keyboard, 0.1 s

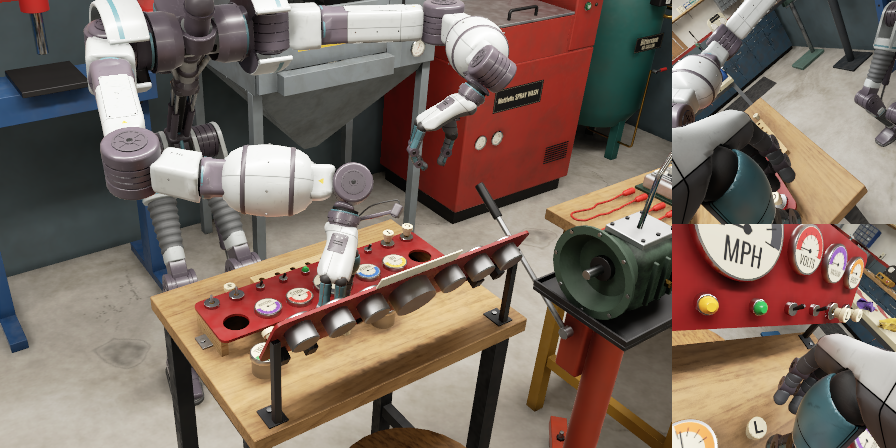R 29 923 1212, -1 100 1, -34 0 -94, 35, tips 21 30 153, 33 86 155, 9 86 154. L 248 775 1603, -1 100 -1, 95 1 32, 30, tips 21 -32 153, 34 -83 155, 9 -83 154. Base. Camera 1806, 1 51 86, 100 -3 0

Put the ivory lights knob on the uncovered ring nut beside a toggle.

R> d1 f1 e1 L> x1
